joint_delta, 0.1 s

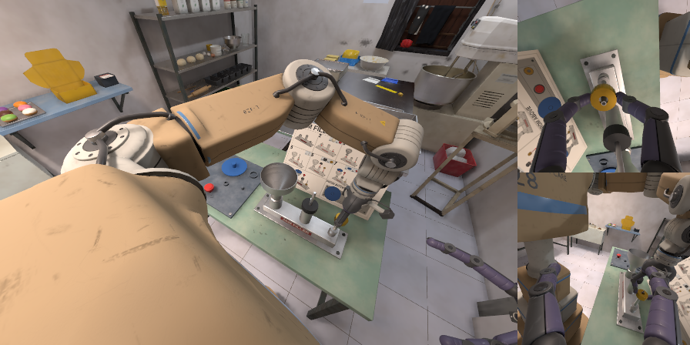R joints 78 32 -89 74 -51 70 111, 349 -73 1096, -50 85 -14, 84 52 17, 126, tips 0 -74 146, 0 74 147. L joints 97 4 -115 72 -68 13 168, 442 126 933, 0 1 -100, -99 -15 0, 32, tips 0 24 145, 0 -24 146. Torso joints 569. Base. Head 54 47. Camera 67 63 1438, 41 55 -73, 80 -59 0

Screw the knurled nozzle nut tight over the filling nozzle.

L484501497499512484500485t500473488i500537481
